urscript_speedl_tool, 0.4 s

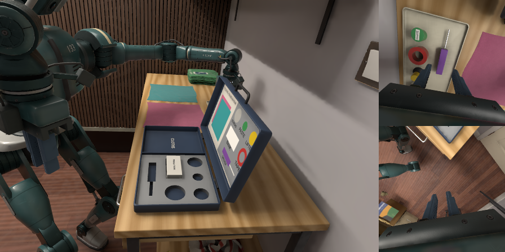R -221 256 312, -1 100 0, 87 1 -49, 22. L 201 391 981, 0 100 0, -100 0 -9, 50. Base. Camera 474, 4 47 88, 100 -8 0

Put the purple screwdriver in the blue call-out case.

speedl(in_tool([0.000, 0.000, 0.000, 0.00, 0.00, 0.00]), a=5) # right
rq_move(204) # right
speedl(in_tool([-0.003, -0.002, 0.054, -0.01, 0.00, -0.02]), a=5) # left
rq_move(168) # left
set_base([0.000, 0.000, 0.000])
